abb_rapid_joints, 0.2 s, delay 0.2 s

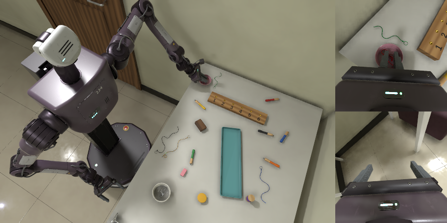R joints -33 34 -38 85 30 -7 -118, 255 -260 535, 68 -1 -73, -32 -90 -28, 110. L joints 69 108 -114 110 -5 -27 -71, 372 599 808, 57 39 -72, 57 -82 0, 14. Torso joints 694. Base. Camera 652 -212 1954, -27 38 -89, 84 55 -2
T_ROB_R: MoveAbsJ [-33.1,33.6,-37.7,84.5,29.9,-7.0,-117.6], vmax, fine, tool0;
T_ROB_R: g_MoveTo 110.0;
T_ROB_L: MoveAbsJ [69.3,107.8,-114.3,109.5,-4.6,-27.2,-71.3], vmax, fine, tool0;
T_ROB_L: g_MoveTo 14.0;
Set_torso [694.4];
Set_base [0.0,0.0,0.0];

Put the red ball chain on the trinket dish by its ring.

T_ROB_L: MoveAbsJ [69.4,108.0,-114.1,109.5,-4.9,-27.0,-71.2], vmax, fine, tool0;
T_ROB_L: g_MoveTo 29.0;
Set_base [-0.2,0.2,0.0];
